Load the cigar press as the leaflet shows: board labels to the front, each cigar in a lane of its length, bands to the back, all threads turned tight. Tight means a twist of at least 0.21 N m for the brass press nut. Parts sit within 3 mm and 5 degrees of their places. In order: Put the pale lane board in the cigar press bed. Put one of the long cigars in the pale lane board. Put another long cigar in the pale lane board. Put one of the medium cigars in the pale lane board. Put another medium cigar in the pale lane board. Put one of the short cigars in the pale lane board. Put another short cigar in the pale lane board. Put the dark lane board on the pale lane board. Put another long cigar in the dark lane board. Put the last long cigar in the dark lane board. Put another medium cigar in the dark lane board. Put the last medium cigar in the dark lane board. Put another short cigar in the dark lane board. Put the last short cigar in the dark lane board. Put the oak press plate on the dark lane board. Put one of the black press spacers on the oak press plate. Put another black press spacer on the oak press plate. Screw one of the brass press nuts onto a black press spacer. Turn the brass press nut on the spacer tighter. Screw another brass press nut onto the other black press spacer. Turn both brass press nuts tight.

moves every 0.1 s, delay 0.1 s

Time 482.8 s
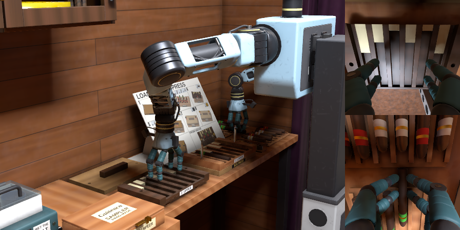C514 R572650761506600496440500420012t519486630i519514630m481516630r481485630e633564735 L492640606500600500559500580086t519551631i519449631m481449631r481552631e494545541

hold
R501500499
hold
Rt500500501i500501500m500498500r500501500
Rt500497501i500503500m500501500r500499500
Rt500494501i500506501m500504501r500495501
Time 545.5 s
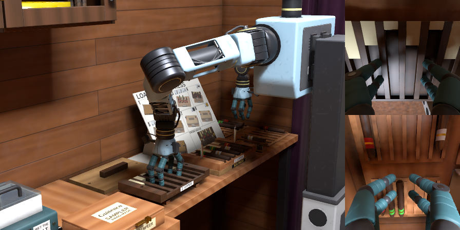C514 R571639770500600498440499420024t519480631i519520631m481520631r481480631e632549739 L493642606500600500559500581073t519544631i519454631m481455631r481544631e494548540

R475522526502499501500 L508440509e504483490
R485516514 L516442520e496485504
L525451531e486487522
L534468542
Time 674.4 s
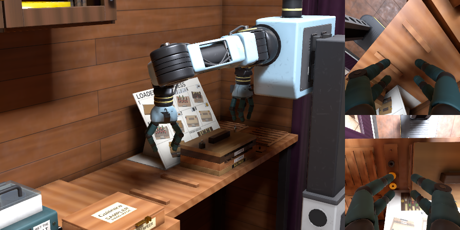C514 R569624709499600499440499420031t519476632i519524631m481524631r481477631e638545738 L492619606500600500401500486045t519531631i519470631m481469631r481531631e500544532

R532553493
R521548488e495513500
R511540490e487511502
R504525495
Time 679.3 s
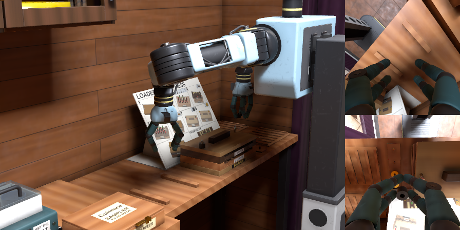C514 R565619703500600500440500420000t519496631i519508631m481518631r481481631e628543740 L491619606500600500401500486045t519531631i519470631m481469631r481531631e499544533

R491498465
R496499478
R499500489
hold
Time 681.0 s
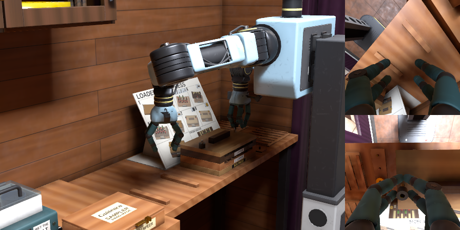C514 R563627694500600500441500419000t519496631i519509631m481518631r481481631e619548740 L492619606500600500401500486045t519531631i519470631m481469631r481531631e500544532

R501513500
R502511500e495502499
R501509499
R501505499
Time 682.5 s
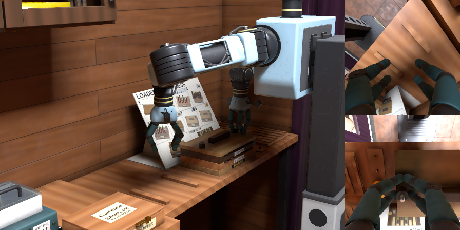C514 R563632694500600500441500419000t519495631i519509631m481518631r481481631e617549740 L491619606500600500401500486045t519531631i519470631m481469631r481531631e500544532

Rt500485501i500511501m500502500r500499500
Rt500484501i500513501m500503500r500498500
Rt500490500r500498500
Ri500505500r500498500
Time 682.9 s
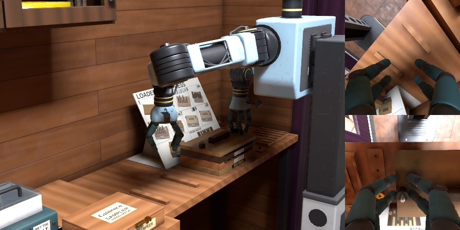C514 R563632694500600500441500419025t519479631i519520631m481520631r481480631e617549740 L491619606500600500401500486045t519531631i519470631m481469631r481531631e500544532

Rt500499500r500499500
Ri500500499
Rt500501500i500499500
R501499499t500501500
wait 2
R501492501
R500480502
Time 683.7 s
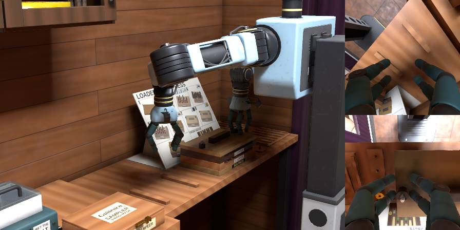C514 R563631694500600500441500419026t519479631i519521631m481521631r481479631e618549740 L491619606500600500401500486045t519531631i519470631m481469631r481531631e500544532

R503473514
R508475534
R514489552
R516507563
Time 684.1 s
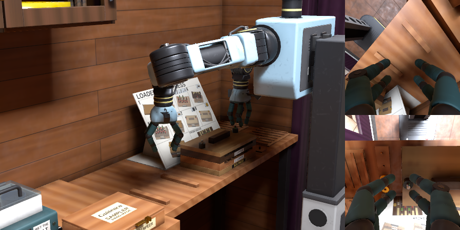C514 R564624702500600500441500419026t519479631i519521631m481521631r481479631e627545740 L491619606500600500401500486045t519531631i519470631m481469631r481531631e500544532

R514528555
R508548535
R503556515e487514501
R500551503e480515501
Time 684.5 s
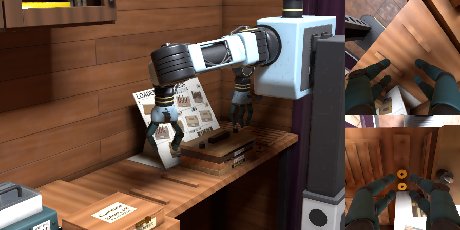C514 R567636717500600499441499419026t519479631i519521631m481521631r481479631e632547739 L492619606500600500401500486045t519531631i519470631m481469631r481531631e500544532

R500536498e485510501
R500520497501500501500
hold
hold
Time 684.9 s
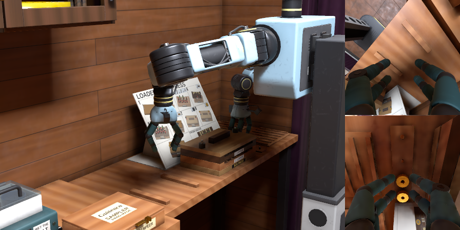C514 R567646717500600500441500420026t519479631i519521631m481521631r481479631e628550739 L491619606500600500401500486045t519531631i519470631m481469631r481531631e500544532

hold
R501500500
R501501500
R500506500
R499512500
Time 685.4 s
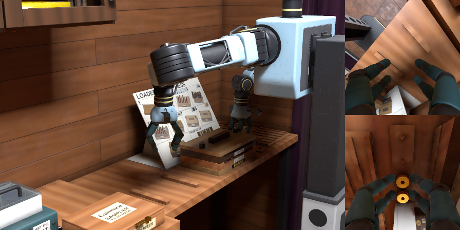C514 R567646717500600500441500420026t519479631i519521631m481521631r481479631e628550739 L491619606500600500401500486045t519531631i519470631m481469631r481531631e500544532

R499515500
R500515500
R501511500
hold
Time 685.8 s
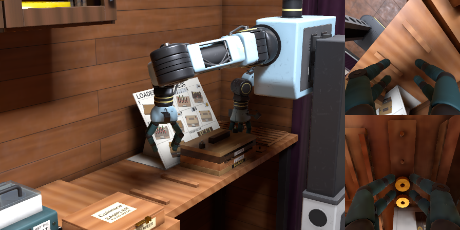C514 R566651717500600500441500420026t519479631i519521631m481521631r481479631e625552739 L491619606500600500401500486045t519531631i519470631m481469631r481531631e500544532

hold
hold
hold
Rt500505500i500494500m500494500r500505500
hold
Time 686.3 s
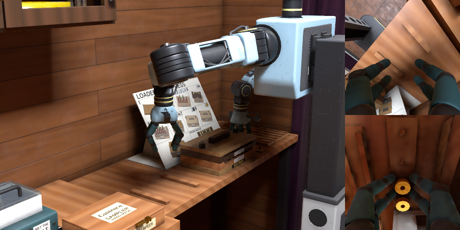C514 R566652717500600500441500420025t519479631i519521631m481521631r481479631e625553739 L492619606500600500401500486045t519531631i519470631m481469631r481531631e500544532

Rt500505500i500494500r500505500
Rt500505500i500494500m500494500r500505500
Rt500505500i500494500m500494500r500505500
Rt500505500i500494500m500494500r500505500
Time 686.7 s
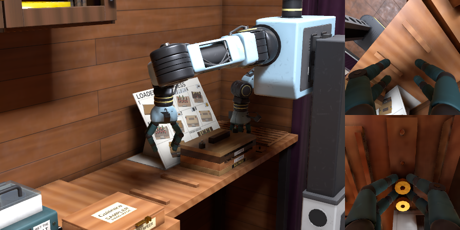C514 R566652717500600500441500420011t519486631i519513631m481514631r481485631e625553739 L492619606500600500401500486045t519531631i519470631m481469631r481531631e500544532

Rt500505500i500494500m500494500r500505500
Rt500501500i500499500m500499500r500503500
Rt500504498i500493497m500493497r500506497
Rt500508496i500487493m500487493r500512494
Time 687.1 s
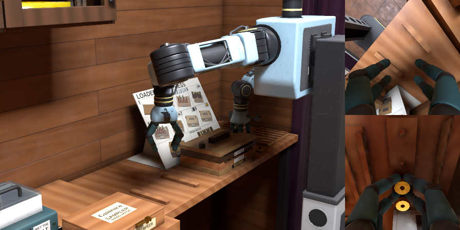C514 R566652717500600500441500420005t519489632i519510632m481511632r481488632e625553739 L492619606500600500401500486045t519531631i519470631m481469631r481531631e500544532

Rt500511495i500483491m500483491r500516492
hold
R501495500t499508496
R501489500t499507497m500487494
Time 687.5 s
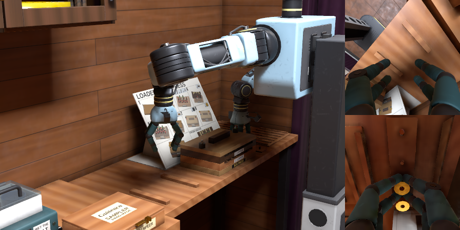C514 R566652717500600500441500420000t519493629i519507630m481506629r481491630e625553739 L491619606500600500401500486045t519531631i519470631m481469631r481531631e500544532

R501480500
R501471500
R502459501
R502446502
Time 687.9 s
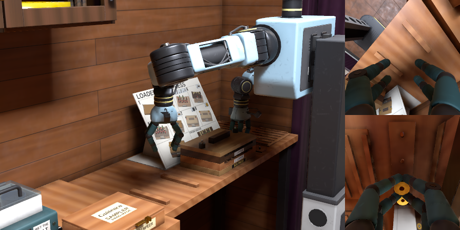C514 R567645717499600500441500420000t519493629i519507630m481506629r481491630e629549739 L491619606500600500401500486045t519531631i519470631m481469631r481531631e500544532

R499439497500501499500
R493438487e504482501
R484450472e483485504
R474468458
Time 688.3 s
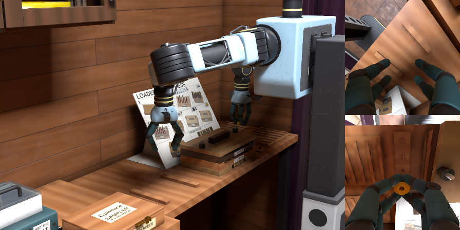C514 R566626715499600500440500420000t519493629i519507630m481506629r481491630e632543739 L492619606500600500401500486045t519531631i519470631m481469631r481531631e500544532

R467485447
R463495441
R462499439
R462500438e429506488
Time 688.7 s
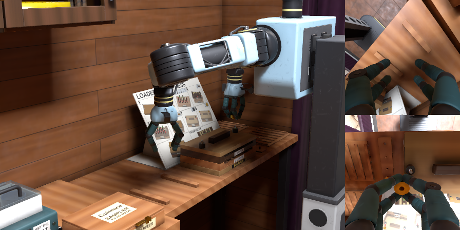C514 R555620699501600501440501420000t519493629i519507630m481506629r481491630e612544740 L491619606500600500401500486045t519531631i519470631m481469631r481531631e500544532

R463500438e430507481
R463500439e432508474
R463501439e436509469
R462501439e439510463
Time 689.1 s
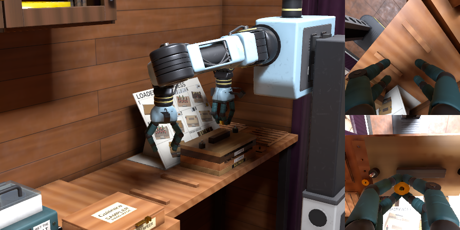C514 R543620679501600501440502420000t519493629i519507630m481506629r481491630e589546732 L491619606500600500401500486045t519531631i519470631m481469631r481531631e500544532

R463501440e444510459
R464502442e450511456
R467503449e459508459
R474505459
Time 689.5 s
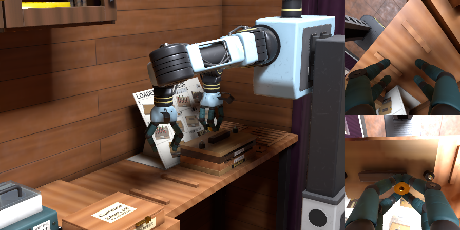C514 R530621659501600501440502420000t519493629i519507630m481506629r481491630e571550717 L491619606500600500401500486045t519531631i519470631m481469631r481531631e500544532

R482505472
R491503485
hold
R500500499
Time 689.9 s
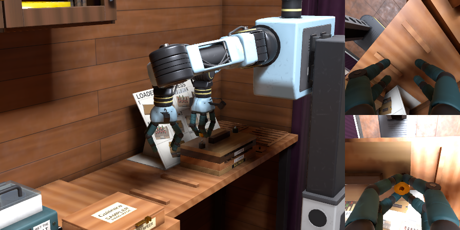C514 R524623650501600501440501420000t519493629i519507630m481506629r481491630e566551711 L491619606500600500401500486045t519531631i519470631m481469631r481531631e500544532

hold
hold
R501503500
R500507499
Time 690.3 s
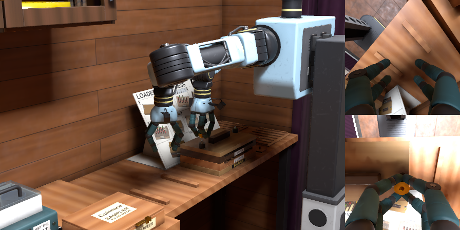C514 R524623649500600500440500420000t519493629i519507630m481506629r481491630e566551711 L491619606500600500401500486045t519531631i519470631m481469631r481531631e500544532

R500509499
R501509500
R501508501
R502507501500503501500
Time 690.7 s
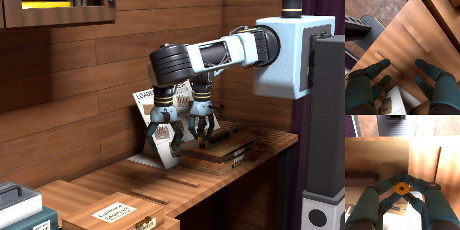C514 R524626649500600500440501420000t519493629i519507630m481506629r481491630e566553710 L491619606500600500401500486045t519531631i519470631m481469631r481531631e500544532

R501504500500523501500
R501502500500545501500
R501500500500563500500
R501500500500570500500e503509500
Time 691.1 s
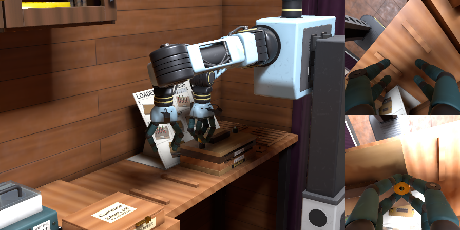C514 R524627649500600500414500449000t519493630i519506630m481506629r481491630e567556710 L491619606500600500401500486045t519531631i519470631m481469631r481531631e500544532

R501500500500572500500
R502500500500572501500
R502500500500572501500
R502500499500569501500e504511500
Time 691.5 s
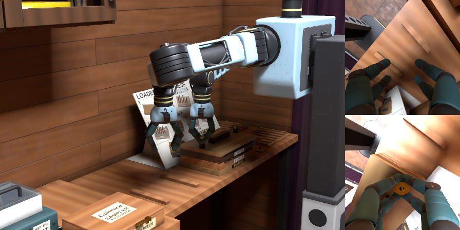C514 R524627650500600501404500528000t519493630i519506630m481506629r481491630e568559710 L491619606500600500401500486045t519531631i519470631m481469631r481531631e500544532

R501500499500550501500
R501500499
hold
hold
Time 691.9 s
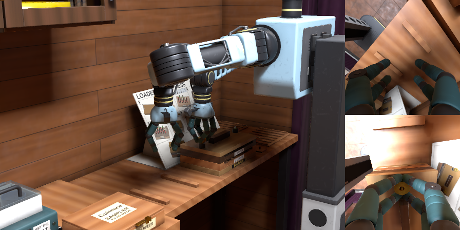C514 R524627650500600501425500566000t519493630i519506630m481506629r481492630e569561710 L492619606500600500401500486045t519531631i519470631m481469631r481531631e500544532

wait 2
Rt499505498i500489495m500490495r500511495 Lt500489500i500510500m500511500r500489500
Rt499498499i500499498m500500498r500502498 Lt500493499i500511498m500511498r500489498
Rt499489501i500510501m500511501r500491501 Lt500497500i500503500m500503500r500497500
Rt499487501i500514501m500515501r500488501 Lt500496500i500504500m500504500r500496500
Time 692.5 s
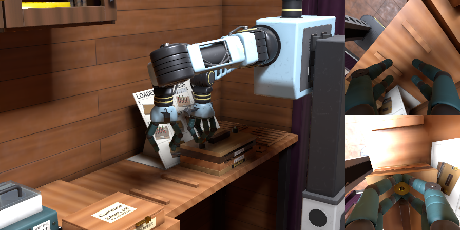C514 R524627650500600501426499567000t519492629i519507630m481507629r481491630e569561710 L491619606500600500401500486029t519523630i519477630m481478630r481523630e500544532

Rt499487502i500515502m500516502r500487502 Lt500491498i500512497m500512497r500487497
Rt500493501r500490501 Lt500480492i500529487m500530487r500470487
Rt500498500i500504500m500503500r500497500 Lt500497499i500505499m500505499r500495499
Ri500501500 Lt500506503i500491504m500491504r500509504
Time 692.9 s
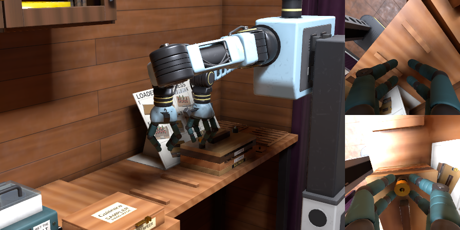C514 R523627649500600501425499566028t518478631i519522631m481522631r481478631e569561710 L491619606500600500401500486000t519510626i519494625m481494625r481506625e500544532

Rt500501500i500499500m500499500 Lt500510505
R502499500r500501500 Lr500509503
hold
hold
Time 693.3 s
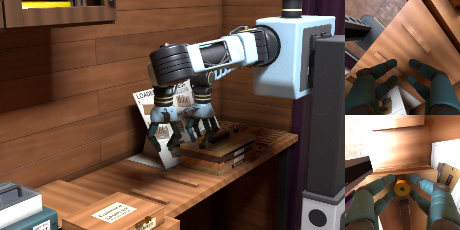C514 R524627649500600501425499566026t519479631i519521631m481522631r481478631e569561710 L491619606500600500401500486022t519520631i519481631m481481631r481519631e500544532

R503494503500498500500
R505484509499495500500
R512480522499487500500
R520484539500476500500
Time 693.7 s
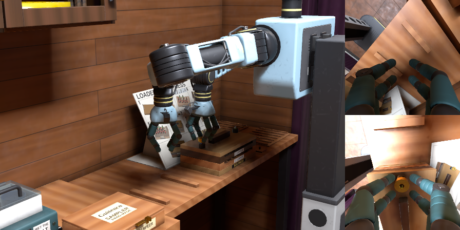C514 R525624652500600500422500562026t519479631i519521631m481522631r481479631e570559713 L491619606500600500401500486023t519520631i519480631m481481631r481520631e500544532

R527492553500467499500 L506500506
R530497561500462499500e543484542 L514500516
R532499564500460499500e548483540 L524500529
R532500564500460499500e551483536 L532501540e475506541
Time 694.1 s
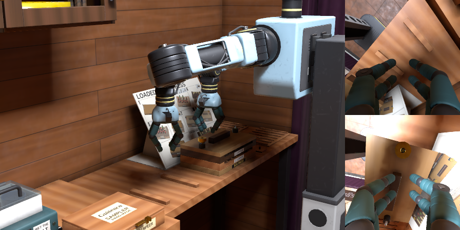C514 R533621670499600500404500527026t519479631i519521631m481522631r481479631e583554727 L495620610500600500401500486023t519520631i519480631m481481631r481520631e497545536

R532500564501460499500e553483531 L537502547
R531500564501460500500 L540502550
R532500563500459500500 L541502550
R532500563500459499500 L542502551
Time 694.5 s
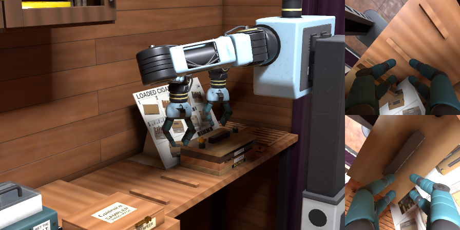C514 R542622691499600500402499482026t519479631i519521631m481522631r481479631e602549737 L506621626500600499401500486023t519520631i519480631m481481631r481520631e488548554

R533500563500459499500 L541502550501500500500
R532500563501460499500 L540502549
R531505562501461500500 L536501543
R529515558501462500500 L530501535e503507549
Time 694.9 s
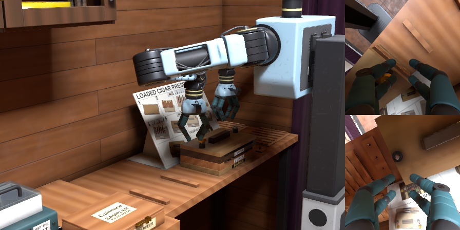C514 R552622712500600499420499440026t519479631i519521631m481522631r481479631e621546740 L519621643500600499401500486023t519520631i519480631m481481631r481520631e485553576

R523532546501469500500 L521500524
R513551527501480500500e503510499
R505558510 L504500504501500500500
R500554500
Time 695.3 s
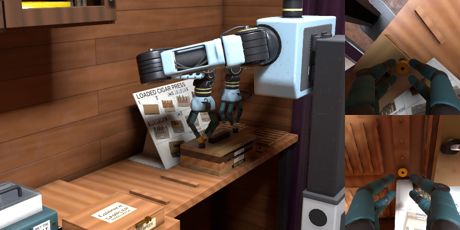C514 R558636725500600499440499420026t519479631i519521631m481522631r481479631e626548740 L524621649500600500401500486023t519520631i519480631m481481631r481520631e486554584

R499538496
R500521496
hold
hold
